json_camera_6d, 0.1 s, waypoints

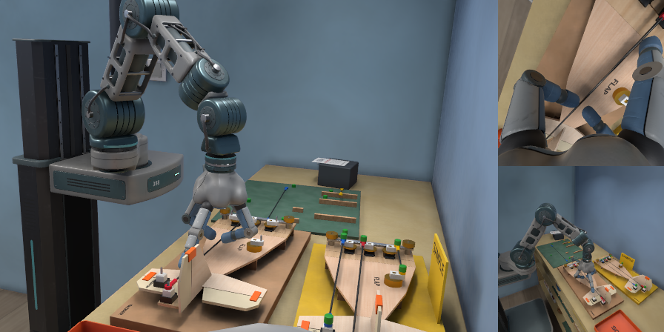R -61 161 980, -4 97 24, 89 14 -43, 13, tips 0 -16 128, 119 0 142, 0 16 128, -120 0 142. Base. Camera 1254, 4 -97 -24
{"arm": {"position": [-0.061, 0.161, 0.980], "rotation": [0.452, -0.198, 0.870, 0.891, 0.144, -0.431], "gripper": 0.013, "thumb": [0.000, -0.016, 0.128], "index": [0.119, 0.000, 0.142], "middle": [0.000, 0.016, 0.128], "ring": [-0.120, 0.000, 0.142]}, "base": [0.000, 0.000, 0.000]}

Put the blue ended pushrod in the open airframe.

{"arm": {"position": [-0.060, 0.146, 0.979], "rotation": [0.452, -0.198, 0.870, 0.891, 0.143, -0.430], "gripper": 0.013, "thumb": [0.000, -0.017, 0.128], "index": [0.123, 0.000, 0.138], "middle": [0.000, 0.017, 0.128], "ring": [-0.123, 0.000, 0.139]}, "base": [0.000, 0.000, 0.000]}
